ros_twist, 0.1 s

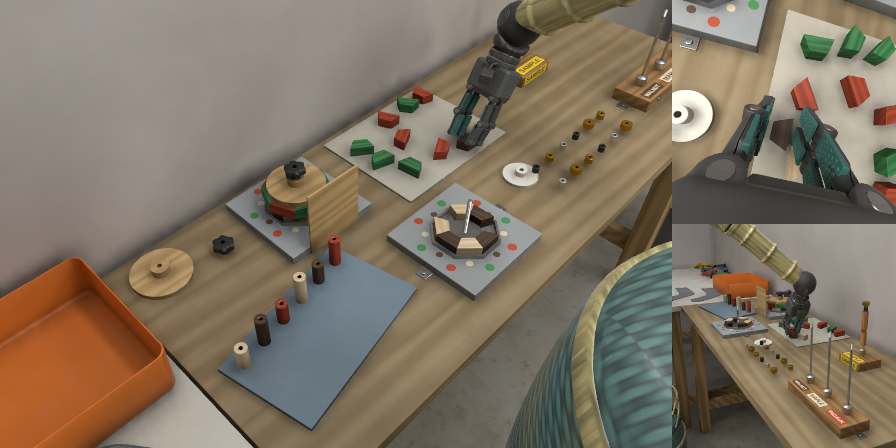R 866 -90 49, -25 43 -87, 87 50 0, 36. Camera -130 351 865, 69 -11 -71, -18 -98 -2

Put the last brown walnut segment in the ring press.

twist: {linear: {x: 0.000, y: 0.000, z: 0.000}, angular: {x: 0.02, y: 0.02, z: 0.00}}
gripper: {position: 0.018}
